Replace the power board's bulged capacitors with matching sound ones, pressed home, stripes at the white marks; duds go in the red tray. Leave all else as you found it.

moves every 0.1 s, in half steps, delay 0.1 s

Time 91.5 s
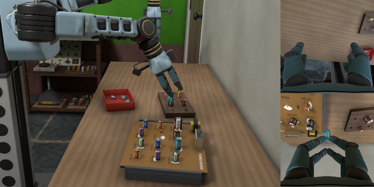C520 R528579483551586500507496600009t518488630i519513631m481504627r481495627e436522446 L515558620500600500508500400112t519566631i519434631m481434631r481566631e452513662

R448514348500596500500
R456528375500580500500
R471548418498554500500
R483564458498528500500
R491566483
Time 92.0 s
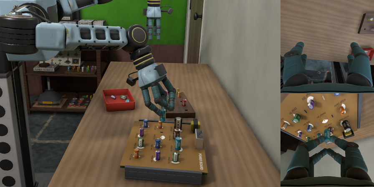C520 R520584458544586475558495581009t518488630i519513631m481504627r481495627e425529441 L515558620500600500508500400112t519566631i519434631m481434631r481566631e452513662

R495552497t501528484i500458467m500469475r500532475
Rt501528483i500457466m500468474r500532474
Rt500524487i500462473m500474481r500527480
Rt500519491i500469481m500481488r500520487
R498498500t500514495i500475487m500487493r500513493
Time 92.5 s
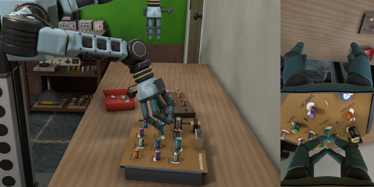C520 R519593456542586472562495579009t519488630i519513631m481504627r481495627e426530442 L515558620500600500508500400112t519566631i519434631m481434631r481566631e452513662

Rr500514493
hold
Ri500476488m500487493r500514493
hold
Rt500514494i500478489m500489494r500512493
Rr500512494
Rt500513495i500479490m500490495r500511494
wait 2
R497502507495508505500
R497506509491514509500m500490495r500510495
